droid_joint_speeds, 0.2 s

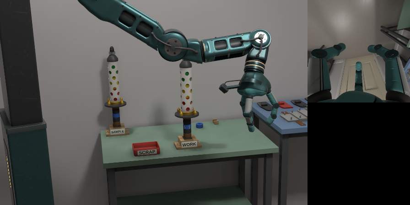R joints 22 48 49 -32 -111 -63, 554 -240 275, 13 1 -99, 82 57 11, 62, tips 0 -47 153, 31 18 153, -31 18 153. Torso joints 802. Base. Camera -251 -1392 721, 36 90 -26, 92 -38 -4

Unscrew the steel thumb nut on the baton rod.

[-0.37, 0.15, 0.01, -0.02, 0.07, -0.22, 0.68, 0.000, 0.040, 0.000, 0.000, 0.000, 0.000, 0.000, 0.000, 0.000, 0.000, 0.000, 0.000, 0.00]
